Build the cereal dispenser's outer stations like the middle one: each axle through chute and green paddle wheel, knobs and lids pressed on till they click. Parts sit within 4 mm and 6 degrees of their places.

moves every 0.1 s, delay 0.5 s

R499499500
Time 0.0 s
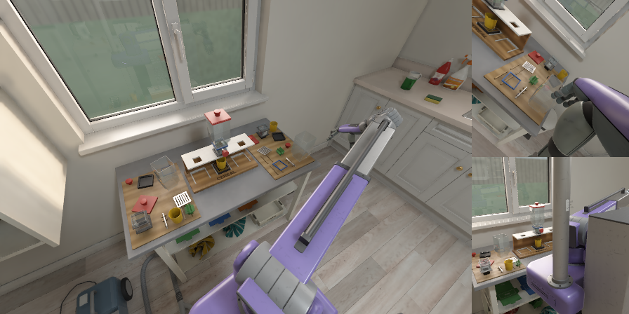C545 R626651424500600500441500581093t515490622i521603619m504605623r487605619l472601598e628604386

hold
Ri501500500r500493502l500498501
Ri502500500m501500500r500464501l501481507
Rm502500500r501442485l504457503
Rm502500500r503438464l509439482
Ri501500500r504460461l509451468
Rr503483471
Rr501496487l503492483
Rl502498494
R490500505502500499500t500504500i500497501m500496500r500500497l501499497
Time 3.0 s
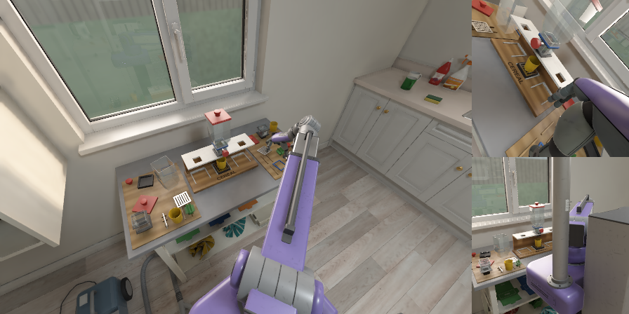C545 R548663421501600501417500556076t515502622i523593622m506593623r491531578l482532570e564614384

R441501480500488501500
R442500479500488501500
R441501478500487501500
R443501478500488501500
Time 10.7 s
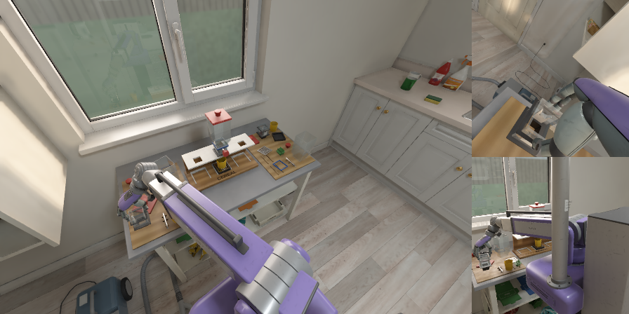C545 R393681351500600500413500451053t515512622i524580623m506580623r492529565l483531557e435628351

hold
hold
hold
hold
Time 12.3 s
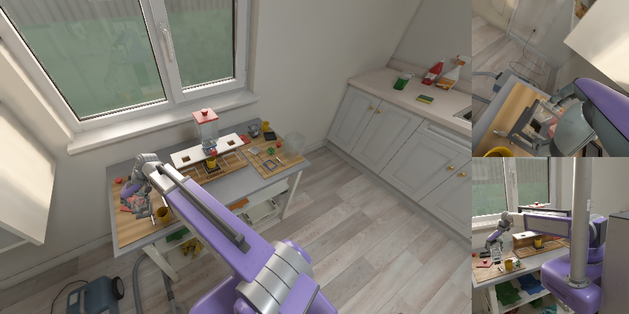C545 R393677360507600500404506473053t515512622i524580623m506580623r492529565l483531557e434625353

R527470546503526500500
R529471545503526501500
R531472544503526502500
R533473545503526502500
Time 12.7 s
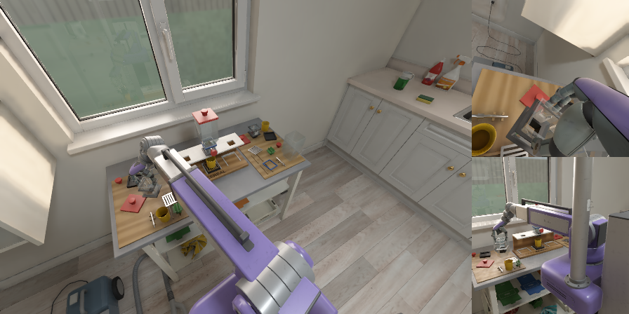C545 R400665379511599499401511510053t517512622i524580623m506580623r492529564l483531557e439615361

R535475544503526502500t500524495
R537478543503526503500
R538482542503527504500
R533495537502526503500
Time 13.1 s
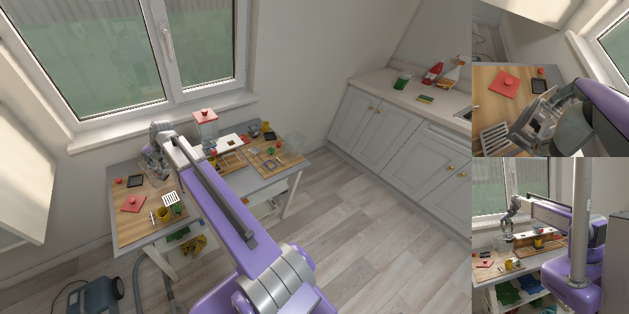C545 R410654397509600498410509543053t517512622i524580623m506580623r492529564l483531557e446606369

R525508529501523503500
R515518517500515501500
R507521507500507500500
R502515501
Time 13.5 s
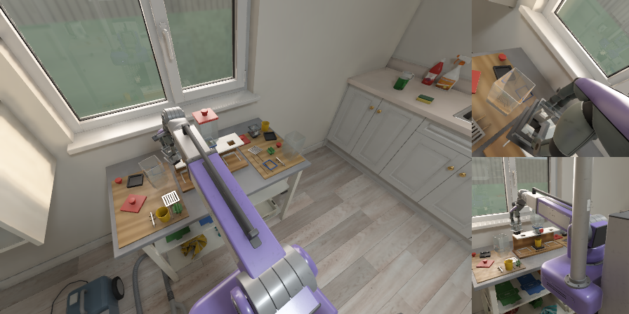C545 R431647418504600498430504572053t516512622i524580623m506580623r492529564l483531557e463600379

hold
hold
hold
hold
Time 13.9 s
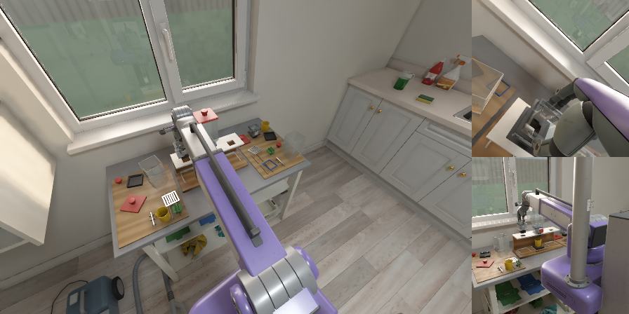C545 R439650427501600498451502587053t516512622i524580623m506580623r492529564l483531557e468602384

hold
R501499498
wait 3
R501499500
R502500501500500501500
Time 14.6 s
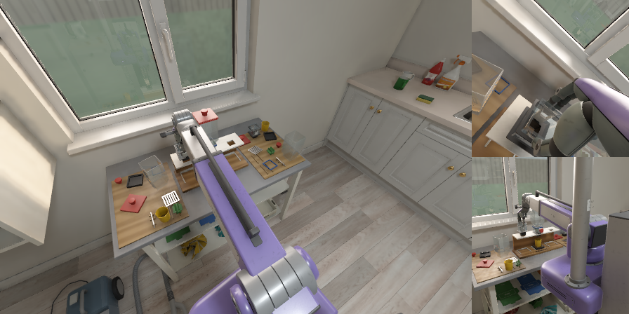C545 R439653428501600498452502588053t516512622i524580623m506580623r492529564l483531557e468605384

R503502502500499502500
R503504502
R502504501
R501504500
R501504499
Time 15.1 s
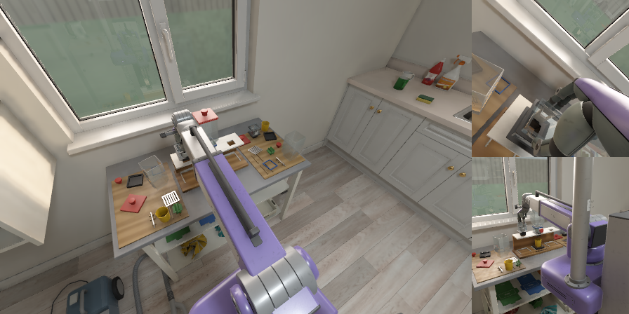C545 R439653427501600498452502588053t516512622i524580623m506580623r492529564l483531557e468605384

R501504499
R501504499
R501505500
R501505500
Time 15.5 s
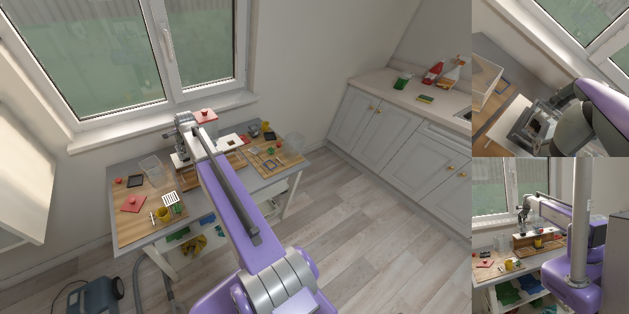C545 R440655428500600498451501587053t516512622i524580623m506580623r492529564l483531557e469607385

R501505500
R501504499
R501504499
R501504499
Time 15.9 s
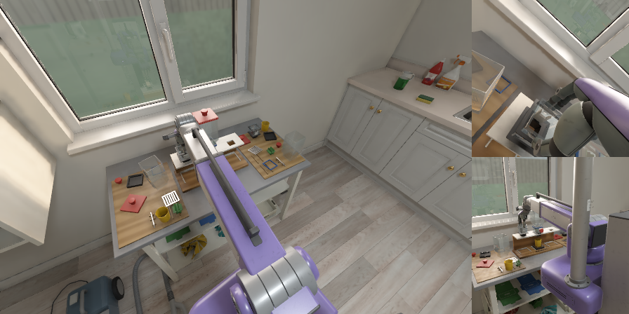C545 R440657428500600498451501587053t516512622i524580623m506580623r492529564l483531557e469609384

R501505500
R501505500t500525494m499488498
R501504500
R501504499
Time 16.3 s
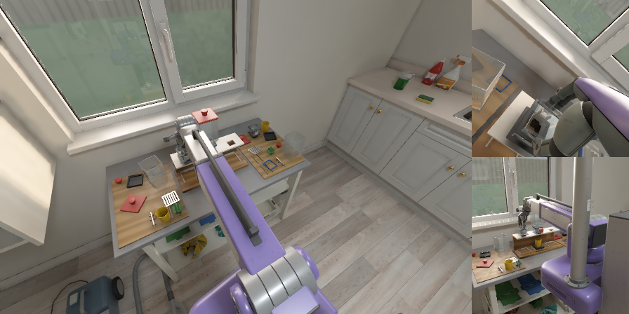C545 R440659428500600498451501587053t516512622i524580623m506580623r492529564l483531557e469610385

hold
hold
hold
R501500500499500500500t501512498i500493500m500493499r500500499
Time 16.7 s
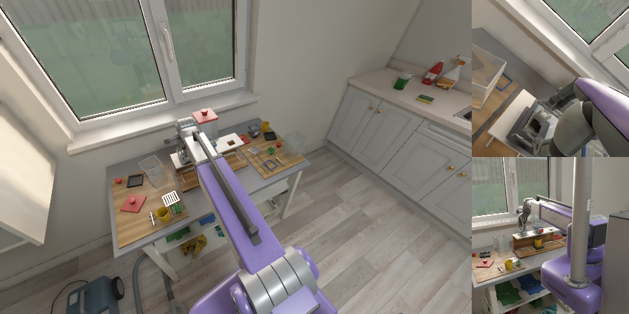C545 R440662428500600498451501587053t515512622i524580623m506580623r492529564l483531557e469612384

R501500500499500501500t500499500i500499500m500499500r500500499
Ri500501500m500501500r499500500
R500500499500500500500r499500500
Rt500499500i500501500m500501500r500500499
R501500500i500501500m500501500r500500499
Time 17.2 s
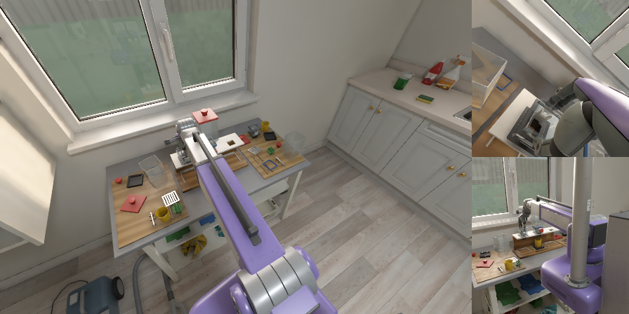C545 R440662428500600498451501587053t515513622i524580623m506581623r492529564l483531557e469613384

R501500500t500495500i500505500m500505500r501500500l500500501
R501498500t500492499i500508499m500508499r500500503l500500502
R501491499t500494499r499502509l500500509
R501483499t500498500i500503500l500500506
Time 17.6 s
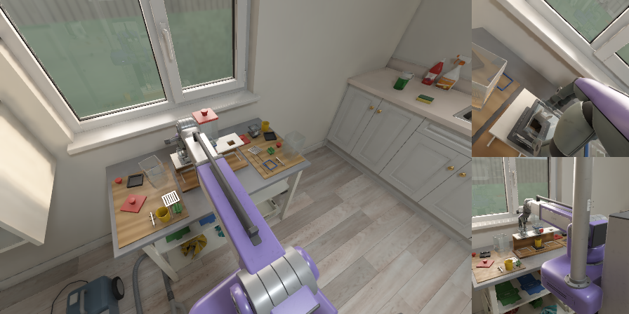C545 R440663428499600498451502587056t515511622i524582623m506582624r492529565l483531557e469613385

R501479500t500501500m500501500r499501506l499501509
R500480500r500500504
R501487500r500501503l500501506
Rr500501503
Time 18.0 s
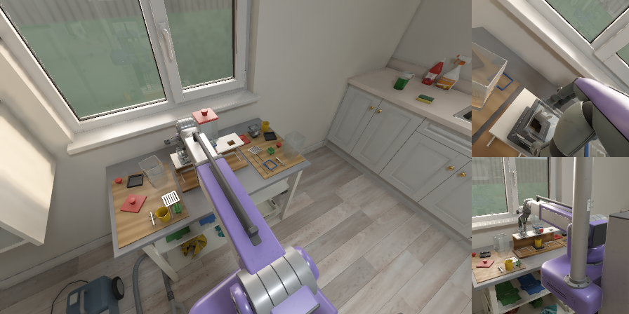C545 R440662428499600498451502587069t515505622i524588623m506588623r493529566l483531558e469613385

hold
hold
R502492484497509505500t500501500m500498500
R504487468493519510500t500505500i500496500m500495500
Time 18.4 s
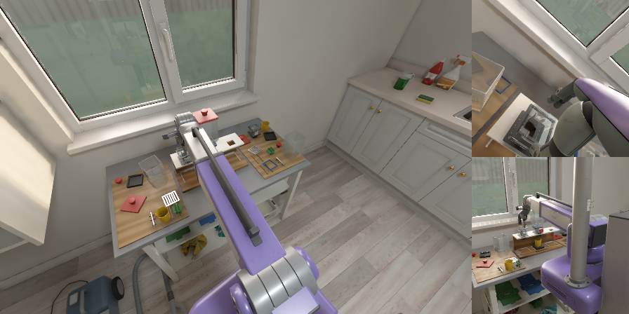C545 R440655428499600498451502587071t515505622i524590623m506591623r492530575l482531567e469608385

R506488456489527513500t500508500i500492500m500492500
R507495454486530514500t500510500i500490500m500490500
R506505455484532514500t500509500i500489500m500489500
R506515457482533512500i500489500m500488500
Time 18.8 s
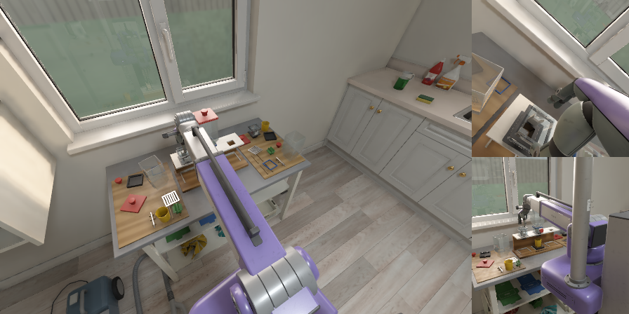C545 R440655428499600497452502587070t515505622i524590623m506590623r492531578l482532570e469607385

R506526460481533509500t500505500i500489500m500488500
R505533463481533506500t500505500i500489500m500489500
R505541465481533503500t500506500i500489500
R505546467481533500500t500507500i500495500m500495500
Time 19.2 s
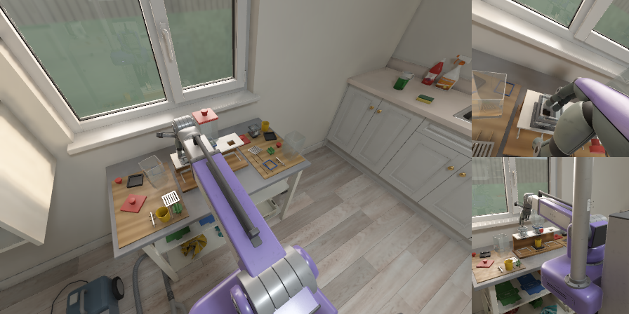C545 R441651411479597487484510598053t515514622i524581623m506581623r492531578l482532570e472604372

R504551468481533497500t500508500i500496500m500496500
R503554470482533495500t500510500
R500554472484533492500t500506498i499495499m500496499
R497553474486531490500t503525490i498486496m500486494r500499497l501500498
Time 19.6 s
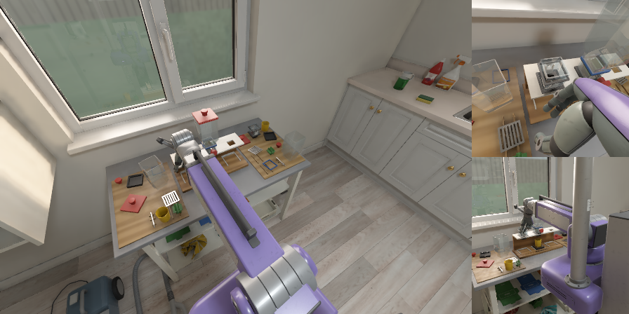C545 R442662396459589478525534591032t515520622i524567623m506567623r492531578l482532570e473610360

R494543481491522491500t500501500i500501500m501500500r499500500l500501501
R492531488495513495500t500504500i500499500m500499500r500500499l500501501
R494517494498505498500t498491505i501507502m500507503r500501501
Rt499495502
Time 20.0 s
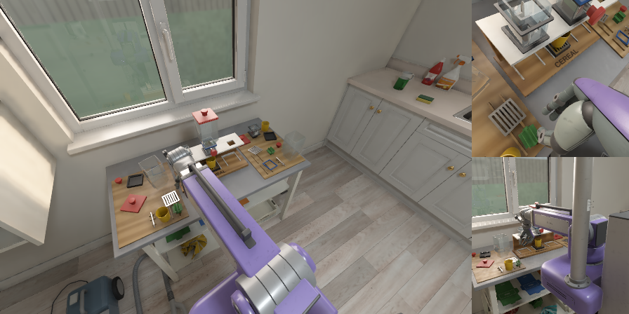C545 R443682383452585477561551560017t515530622i524562623m506562623r492531578l482532570e468623356

Rm500503501
hold
hold
hold
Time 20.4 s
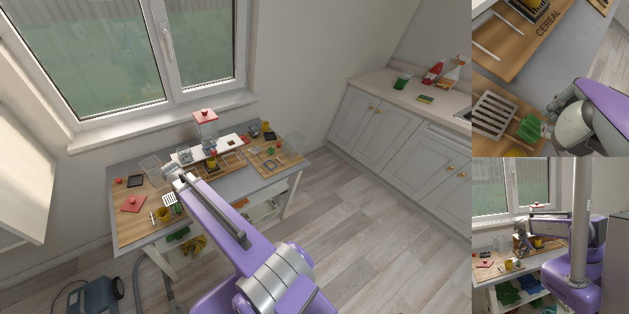C545 R432697373454587480579550535005t516538620i523558622m506558622r491531578l482532570e451635351

R498508499
R494516498
R492519498
R493515498
R496509498
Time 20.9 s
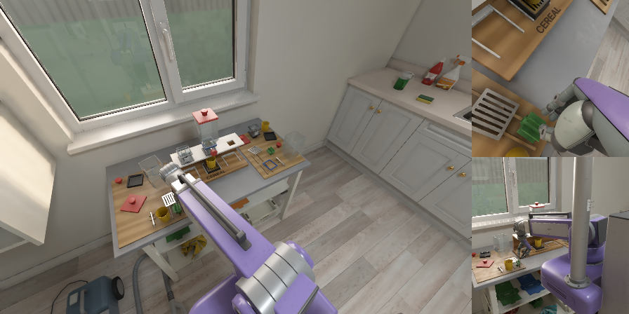C545 R440699376455587480579550535013t515534622i524561623m506561623r492532578l482533570e459637354

hold
hold
Ri500501500
hold
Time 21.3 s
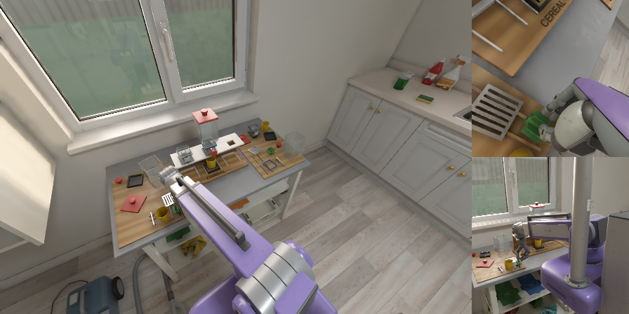C545 R429703372455587480579550535013t515533622i524561623m506561623r492532578l482533570e449640351

Rt500503500i500497499m500497500
Rt500505500i500495499m500495500
Ri500497499m500495500
Rt500504500i500501500m500495500
Rt500504500i500499500m500495500
Ri500502501m500495500
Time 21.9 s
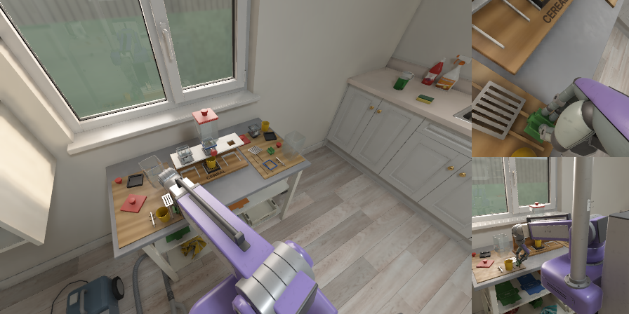C545 R437706375455587480579550535013t515534622i524561623m506561623r492532578l482533570e456643354

Rt500499500m500499500
Ri500499500
Ri500496499
hold
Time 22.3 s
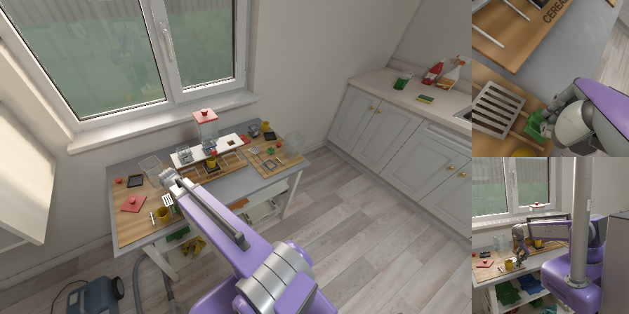C545 R428705372455587480579550535004t515538622i524557622m506556623r492532578l482533570e447642351

Ri500496499
Ri500496499
Rt500504499i499500500m500497499
Rt501509497i499499500m500495498r500499497l501499498
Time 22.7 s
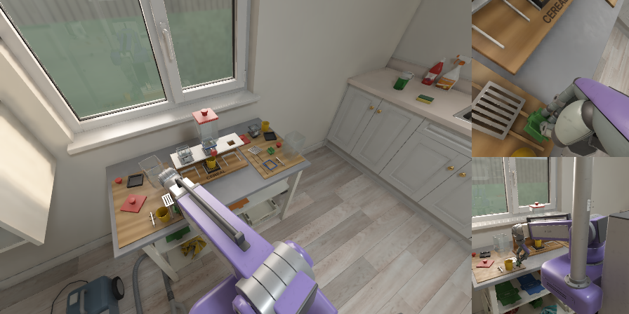C545 R437706375455587480579550535004t515538622i524559622m506554623r492532578l482533570e456643354

Rt501513495i499497499m499493497r500499496l501499496
Ri499495498r500499496l502499496
Rr500499496l502499496
Rr500499496l502500496
